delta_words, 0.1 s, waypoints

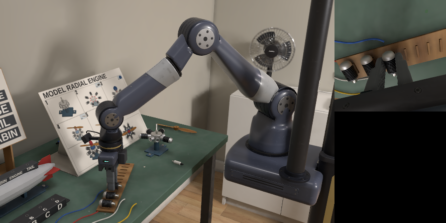R -156 593 949, 0 100 0, 11 0 99, 20. Base. Camera 625, 1 35 94, 100 -2 0

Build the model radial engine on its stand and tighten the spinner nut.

R right 3 up 36 away 10 tipaway 0 close 20 B500500500
